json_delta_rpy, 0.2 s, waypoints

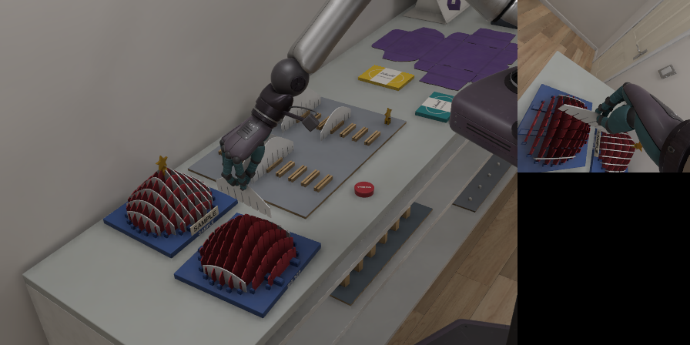R 309 569 232, 15 9 -98, -15 99 7, 0, tips 15 38 124, 24 51 126, 6 54 125, -10 41 61, -22 40 55. Base. Camera -657 1034 997, 73 -38 -57, -51 -86 -7

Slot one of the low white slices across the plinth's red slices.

{"arm": {"position": {"x": -28.4, "y": 45.6, "z": -17.5}, "rotation": {"roll": -0.3, "pitch": 0.0, "yaw": 7.2}, "thumb": {"thumb_x": 1.1, "thumb_y": 5.1, "thumb_z": -1.4}, "index": {"index_x": -0.3, "index_y": -1.1, "index_z": -0.1}, "middle": {"middle_x": -0.1, "middle_y": -1.1, "middle_z": -0.5}, "ring": {"ring_x": -0.1, "ring_y": -0.2, "ring_z": 0.3}, "little": {"little_x": 0.3, "little_y": 0.0, "little_z": -0.2}}}
